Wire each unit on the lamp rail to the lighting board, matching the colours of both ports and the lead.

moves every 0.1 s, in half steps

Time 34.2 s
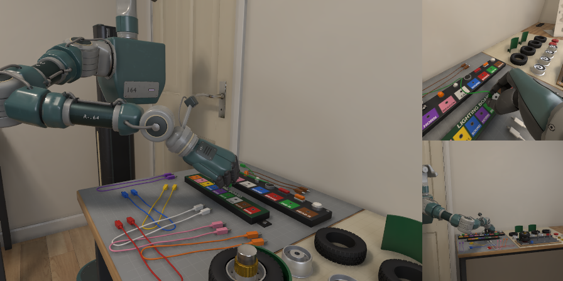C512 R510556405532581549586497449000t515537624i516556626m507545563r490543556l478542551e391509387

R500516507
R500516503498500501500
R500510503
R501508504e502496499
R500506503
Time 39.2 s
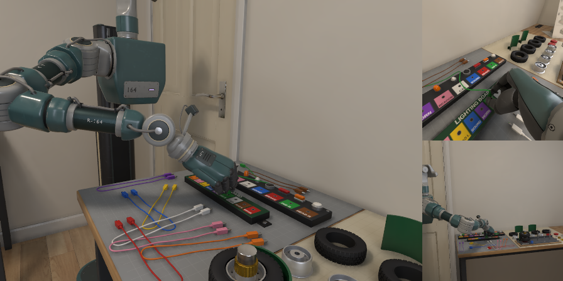C512 R509561406532583546586495449000t517538623i516556626m507545563r490543556l478542551e391510387

Rt501513496i502486495
Rt500499500i500501500
hold
Rt500499500i500501500
Rt500498500i500501500
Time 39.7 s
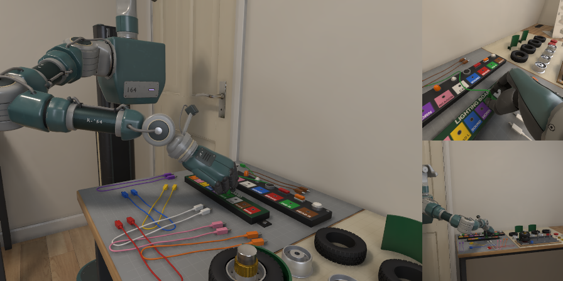C512 R509561406532583546586495449001t517536624i516559626m507545563r490543556l478542551e391510387

Rt500497499i500502499
Ri499502499
Rt500499500
R501496504i500501500m500498503r500498504l501498502
R499494506t499500501m500499503l500499503
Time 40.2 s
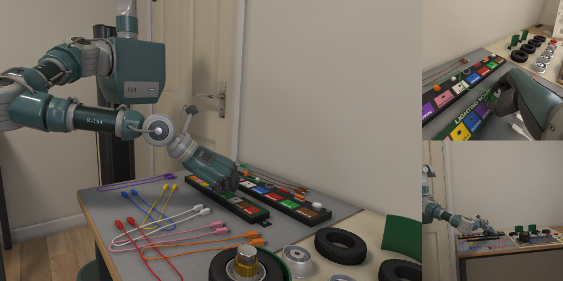C512 R509561406532583546586495449004t516533624i515561625m507545564r490543557l478541551e391510387

R501488504m500499507r500498507l500498506
R501482502r500500504l500499504
R501482502t499500500r500500504l500500502
R502486503m500500502l500500502
R502492503m499500502r500500502
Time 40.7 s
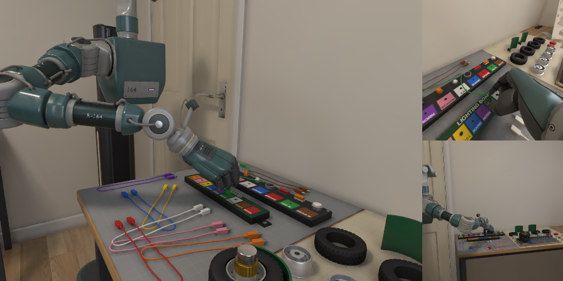C512 R509558406532583546586495449004t515533624i516561625m507544570r490541564l478540557e391509387

Rm499500502
Rm500500502r500499501l501500501
R500498503m500500502
Rm500500502
Rl500500501
hold
Rt500504500i500496500
hold
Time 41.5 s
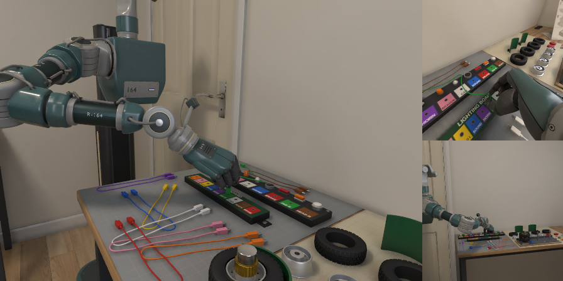C512 R510557406532583546586495449001t515535624i516559625m506543574r490540566l479539560e391509387

Rt500504500i500495500
Rt500504500i501495500
Rt500504500i501495500
Rt500504500i501495500
Rt500503499i500496499
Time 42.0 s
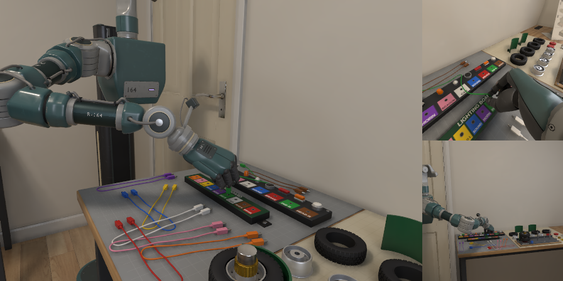C512 R510557406532583546586495449000t515539625i517555626m506543574r490540566l479539560e391509387

Rt500509498i501490497m500500497r500501498l500500498
R498504501500500503500t500510497i501489496r500500497
R497508500501500504500t501512497i502490497m500500497l501500497
R497512500t501514496i502488496m500500497r500500497
R498518501t501515496i502488496m500500497l501501498
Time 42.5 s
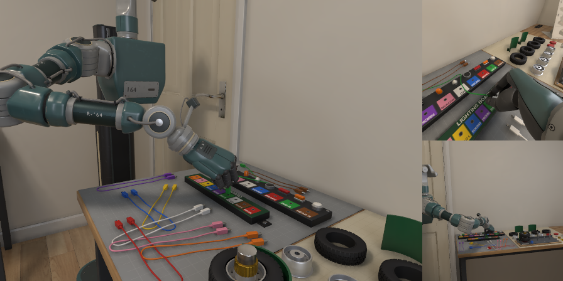C512 R509557405531583547586496449000t516538625i517551626m506543570r491540562l479540556e391508387

R497520502m500500497r500500497l500500498
R497522502t500516495m500500497l500500498
R497522502m500500497r499500497l500500498
hold
Rm500500497r500501498l500501498
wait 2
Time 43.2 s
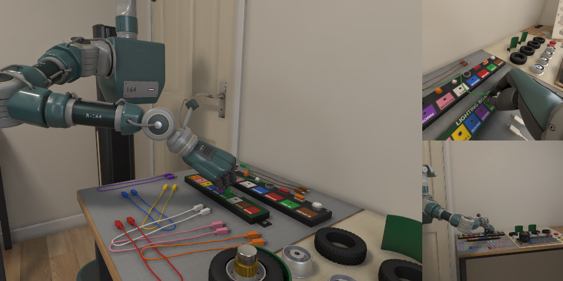C512 R509558405531583547586496449000t517538626i517551625m506544564r490541557l478541552e391509387

R497524502m500501499r499501499l500501499
R498528501
R497532502
R494536502r500502499l500500499
R495536503
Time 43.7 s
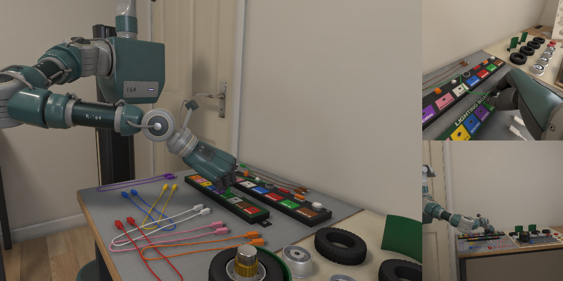C512 R510558405532582547586495450000t518539626i517550625m506544563r490542556l478542551e391509387

R496536505
hold
hold
R495538506
R493540505
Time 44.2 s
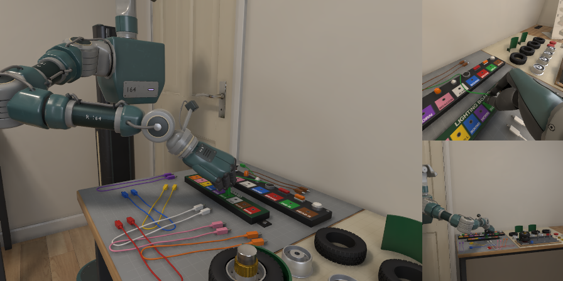C512 R510559405532582547586495449000t519539626i517551625m506544563r490543556l478542551e392510387

R494538502
R491538501
hold
R492538503
hold
hold
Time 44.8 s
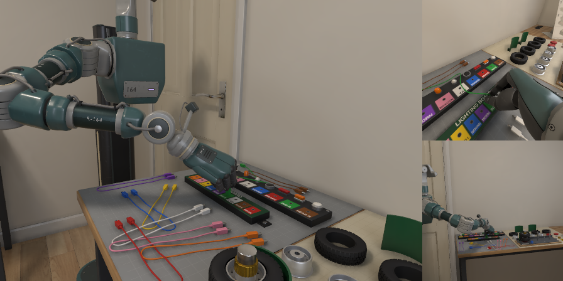C512 R510559405533582547586495450000t519539626i517551625m506544563r490543556l478542551e392510387

R495516503
R496500505
R498496504
hold
hold
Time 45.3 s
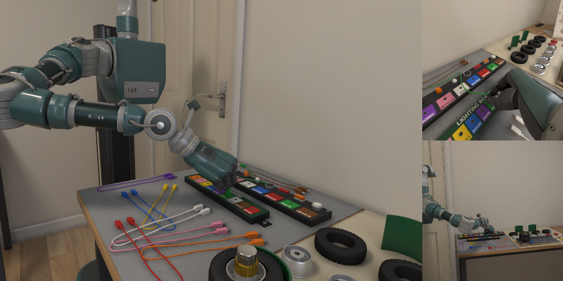C512 R510558406530583547586497450000t516540625i517550625m506544563r490543556l478542551e392510387

hold
R498500501
R500498503
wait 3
Ri502489496m500501500
Rt501509497i501493498m500500502r500499501l500499501
Rt500500499i499503500m500499506r500498505l501497503
Rt500492499i498514501m500500508r500499506l501498507
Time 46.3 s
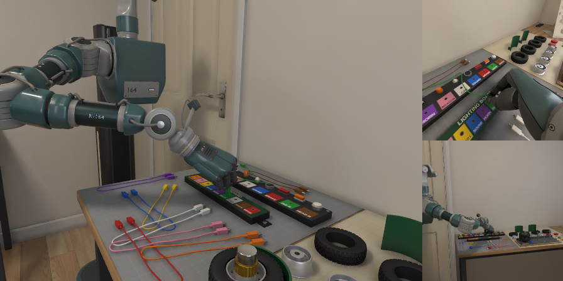C512 R510558406530583547586497450000t515540625i517550625m506544566r490542558l478540552e392510387

Rt500491500i498517502m500500506r500498508l501499507
Rt500491500i499513499m500500505r500499505
Rt500496500i500504499m500500502r500499503
Ri500499499m500500502l500500501
Rm500499501r500500501
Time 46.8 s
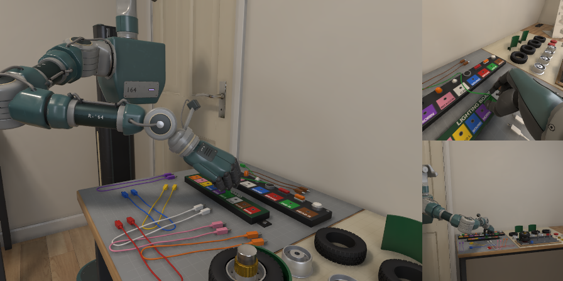C512 R510558406530583547586497449007t515531624i516563625m506544574r490540566l478539559e392510387

hold
R500496500
R487474478
R470448450
R473430458
R487428485
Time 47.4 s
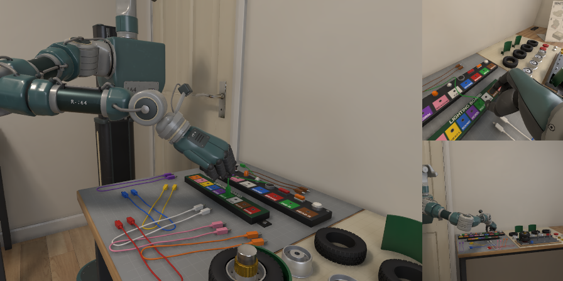C512 R505549398531583546586497449007t515531624i516563625m506543574r490540566l478539560e387504386

R500428503
R502428503500500500500
R501426502e500466493
R500430503
R500452503
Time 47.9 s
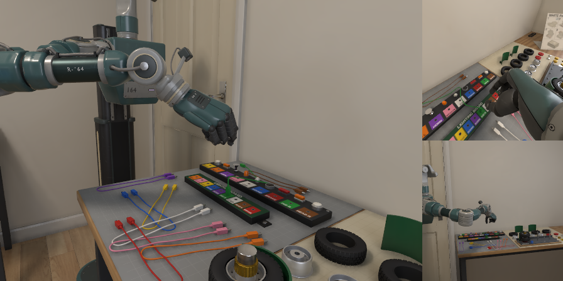C512 R505528398531583546586497449007t515531624i516563625m506543574r490540566l478539560e386496384

R501480504
hold
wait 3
R502498503499500498500
R507496500497500495500
R516494498491498491500
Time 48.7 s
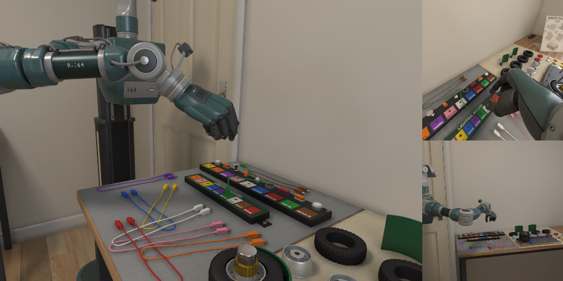C512 R506527398532583546586495449007t515531624i516563625m506543574r490540566l478539560e387495384

R525490494486498488500e509496499
R534482493483496483500e513494498
R541476493477494477500e520494498
R548470495473492472500e520494498
R553462502470488467500e523494498
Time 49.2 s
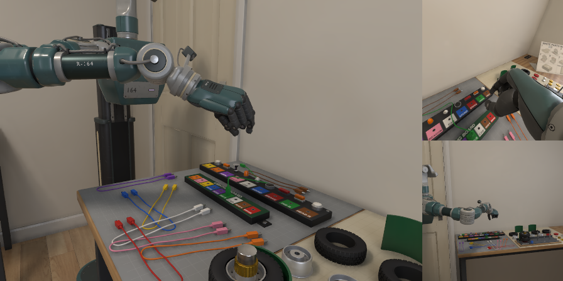C512 R516522395545583533585471457007t515531624i516563625m506543574r490540566l478539560e391494383

R556456510465486464500e526492499
R557452519460482460500e532494500
R556448531456476458500e536488499
R551444545452470456500e536484499
R539436548448464454500
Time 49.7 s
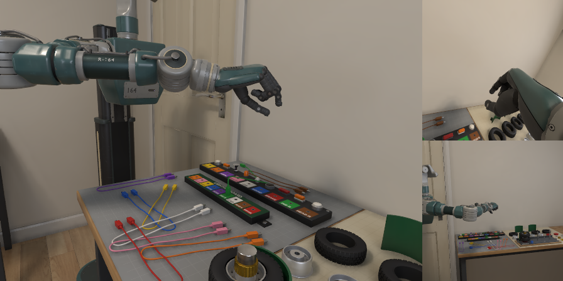C512 R532508400569570515572431492007t515531624i516563625m506543574r490540566l478539560e400491383

R521432551442462453500
R507438556438458453500
R494452568435452456500
R482470576434446461500
R471492581433442467500e523482501
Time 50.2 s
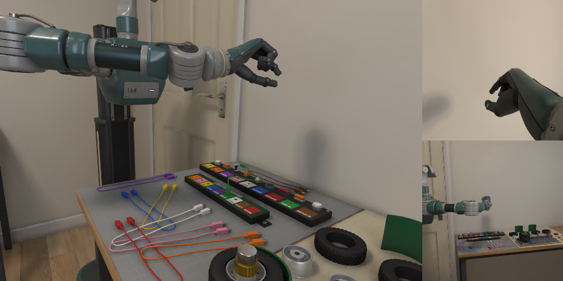C512 R534493416588545516528424559007t515531624i516563625m506543574r490540566l478539560e405482383

R463514582434438468500
R454536581436434472500
R447548571438432475500
R438556558442430480500
R432562538445430485500
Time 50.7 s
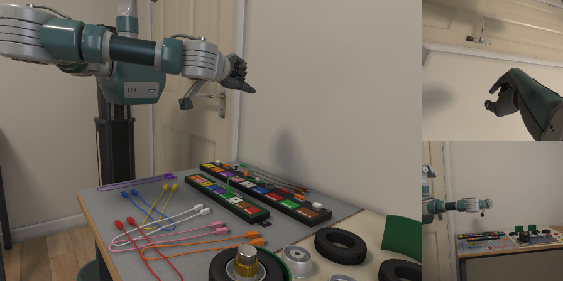C512 R520503436581539545464472589007t515531624i516563625m506543574r490540566l478539560e412478385

R426564520449432490500
R426564503453434496500
R427558490457436501500
R431550478462440505500
R434540468466444507500
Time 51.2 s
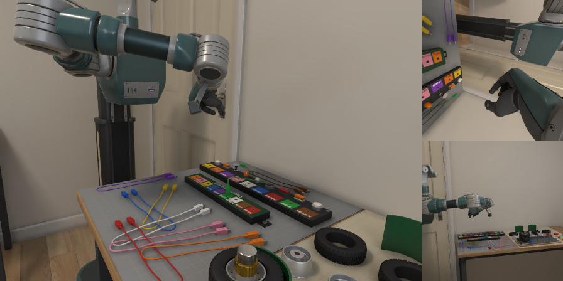C512 R499520436549559565417506556007t515531624i516563625m506543574r490540566l478539560e419473387

R439530462469450512500e523490508
R445522460473456514500e520492508
R454514462476462514500e520492508
R463508465480468514500
R469504470485474513500
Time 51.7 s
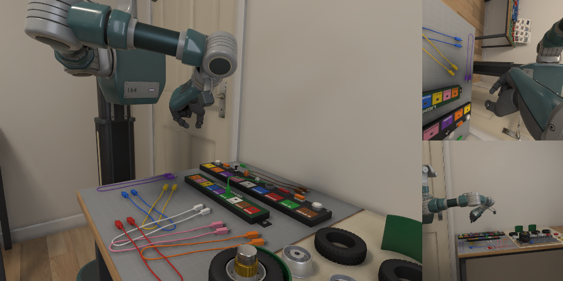C512 R484526424516577562402505518007t515531624i516563625m506543574r490540566l478539560e423470389

R476500476488480511500
R483498483490486507500
R490498492493492505500
R496500498497496502500
hold
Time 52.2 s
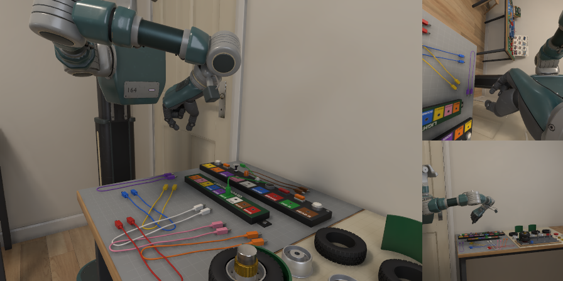C512 R479526419504582557400500506007t515531624i516563625m506543574r490540566l478539560e425468389

hold
hold
Re504494502
R498500504503500500500
R497504502504500499500e501494502
R490520500507500500500e496506498
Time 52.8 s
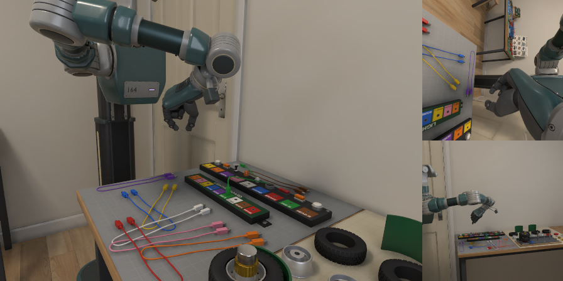C512 R479527419504581559400500506007t515531624i516563625m506543574r490540566l478539560e425467390

R486534498512500499500
R478552496514500500500
R474564494514500500500
R469572495514500500500
R467574494512500499500
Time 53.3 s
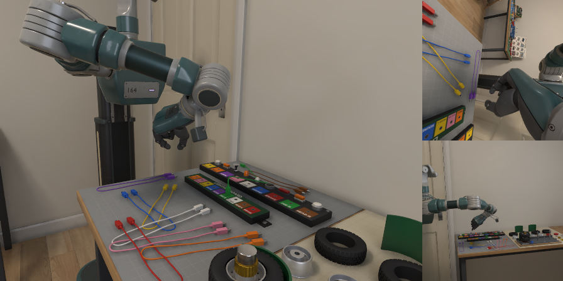C512 R473541417504573569400500506007t515531624i516563625m506543574r490540566l478539560e421477387

R469574495512500499500
R473572497513498498500e496546498
R480566497514498500500e500540503
R486556498513500501500
R493540500510500500500
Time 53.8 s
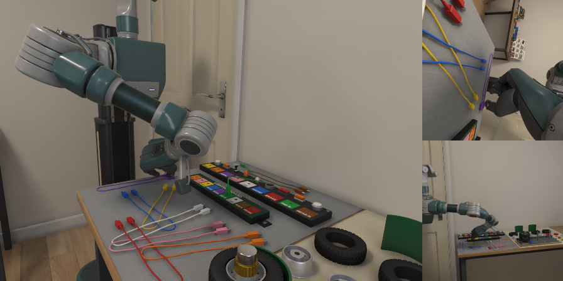C512 R466559416504563577400499506007t515531624i516563625m506543574r490540566l478539560e419489387

R497526502506500498500
R500510503
R500502503500500500500
hold
hold
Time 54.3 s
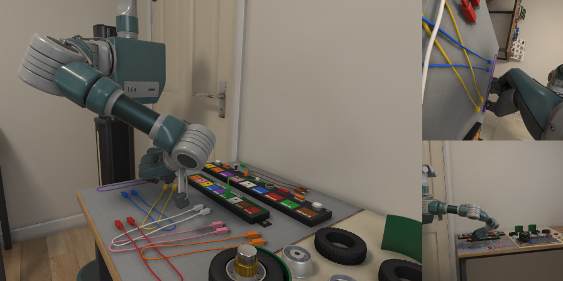C512 R466562416504561579400499505007t515531624i516563625m506543574r490540566l478539560e420492387

R501504512
R502510520
R502516523
R501516519
R500516514
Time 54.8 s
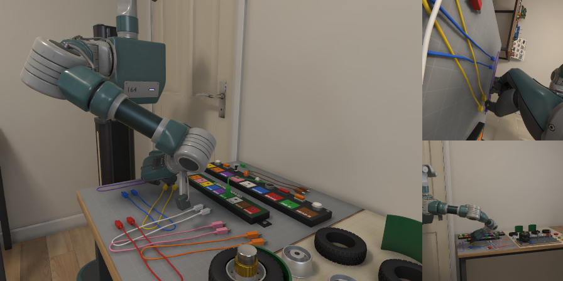C512 R466565420504561579400499505007t515531624i516563625m506543574r490540566l478539560e420494387

R500514507
R501512504
R500510503
hold
hold
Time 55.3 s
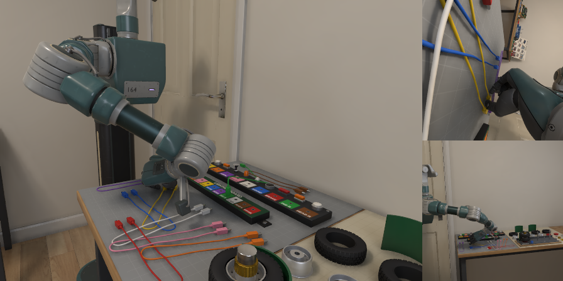C512 R466568421504561579400499505006t515531624i516563625m506543574r490540566l478539560e421496388

Rt500501500
Rt500505499i500496499m500500499r500500499l501500499
Rt500504499m500500497r500500497l501500497
Rm500500497
R501500502t500502500i500498500m500500497r500500497l500500498
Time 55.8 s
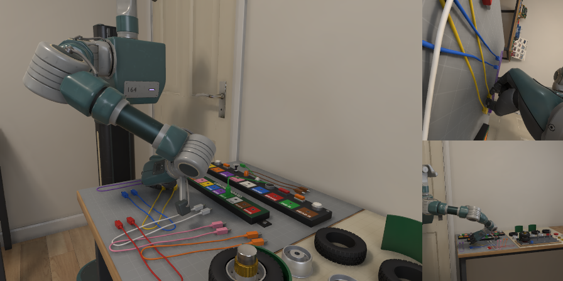C512 R466568421504561579400499505001t515535623i516559624m506543571r490540563l479539557e421496388

Rt500501501i500499501m500500503r500500503l500500502
Rt500502501i500501501l500500503
Rt500503500i499503500
Ri500498499
Rt501506498i501493498m500500497r500500497l500500498
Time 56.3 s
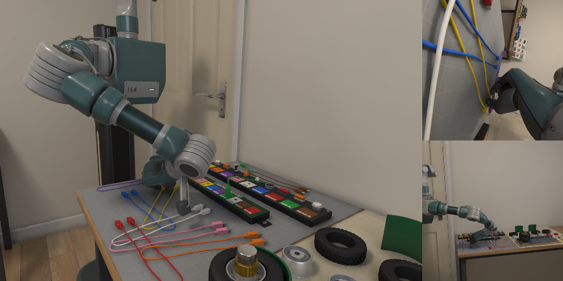C512 R466568420504561579400499505000t515537624i516560625m506543574r490540566l479539560e421496388

Rt501502499i501495499l501500497
R500500503m500500497r500500497
Rt500503499i500497500m500500497r500500497l500501498
Rm500500497r500501498
Rt500504499r500501498l500501498
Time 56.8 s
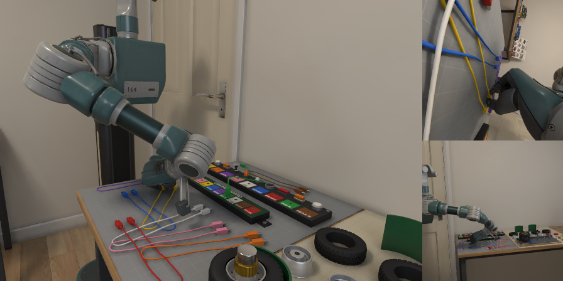C512 R466568420504561579400499505000t515536624i516558625m507544569r490541561l478540556e421496388

Rt501505498i501496498m500500498r500501498
Rt501506498i501495498m500501498l500501498
Rt501506498i501494498m500500497r500501498
Rt501505499i501495499m500500498l500500498
Rt501506498i501494498m500500498r499501498
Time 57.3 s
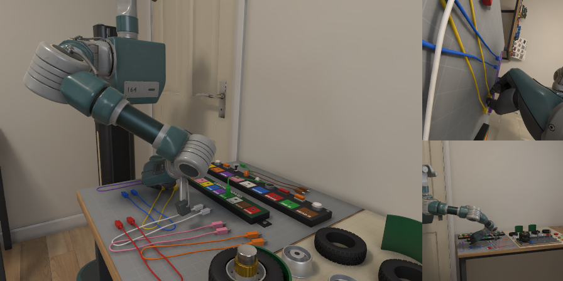C512 R466568420504561579400499505000t515537624i516558625m507544566r490542559l478541553e421496388

Rt501507498i501493498m500501498l500500499
R500498503t501509497i501491497r500501498
R500478503t502514495i503486495
R501454504497500500500t501513495i502487495m500500499l500501499
R505436504490496500500t501508498i501493498
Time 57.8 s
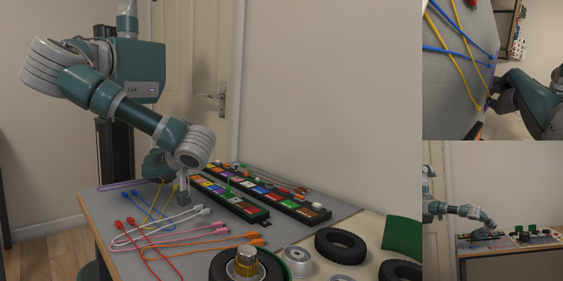C512 R466562421504562578400500505000t515538623i516558625m507545564r490543557l478542552e420493387

R508430504481492501500t501505498i500494498
R513430505472490502500e514434500
R519436506467488501500t501506498i501494498
R525448507466486500500l501500500
R528462505467484499500
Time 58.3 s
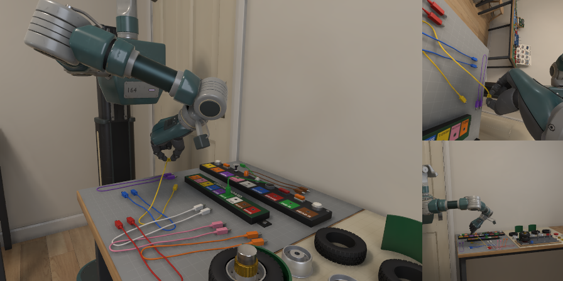C512 R471547421496581558400499494000t515537624i516558625m507545563r490543556l478542551e424477388

R530478504467486499500
R531490505466486497500
R529496506465486495500
R529496506465486495500
R529496506467488494500
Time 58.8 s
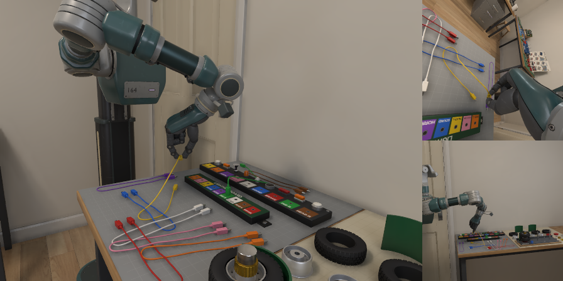C512 R479545420493595529402499481000t515537624i516558625m507545563r490543556l478542551e434468394

R529498506465486493500
R527498508465486493500
R527498508467486491500
R528498505466486490500e535474532
R528498505466486490500e537474535
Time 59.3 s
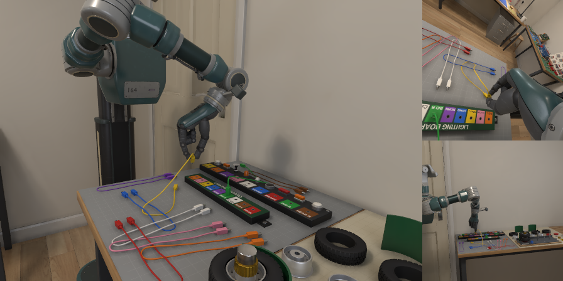C512 R486545420499600501405499470000t515537624i516558625m507545563r490543556l478542551e444462402

R526498506468486489500
R526500509468486489500
R526504506466488487500
R525508504468486486500
R521514505468486486500e525520519
